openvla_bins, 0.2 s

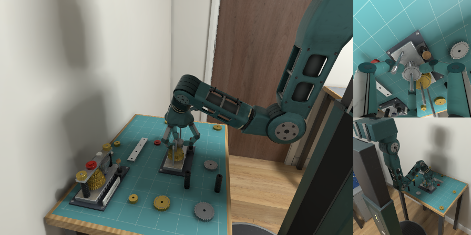R 6 96 703, -2 88 47, 28 46 -85, 34, tips 0 -26 136, 22 13 136, -21 12 136. Base. Camera 461, 3 -88 -47

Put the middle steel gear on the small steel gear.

128 126 127 128 128 128 62 128 126 129 132 130 129 124 130 129 128 128 128
